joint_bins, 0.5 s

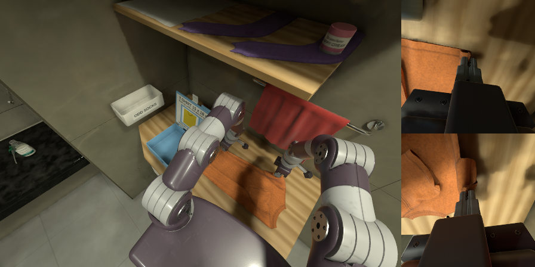R joints -14 53 19 76 0 32 -76, 509 -78 935, 0 0 -100, 100 -1 0, 3. L joints 0 65 9 83 154 -23 -72, 516 227 889, 3 17 -98, 99 -11 2, 4. Torso joints 840. Base. Head 35 52. Camera 7 44 1709, 50 35 -79, 57 -82 0

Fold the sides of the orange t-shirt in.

118 99 148 167 125 99 85 0 129 121 135 138 117 136 139 3 128 128 128 128 128 128
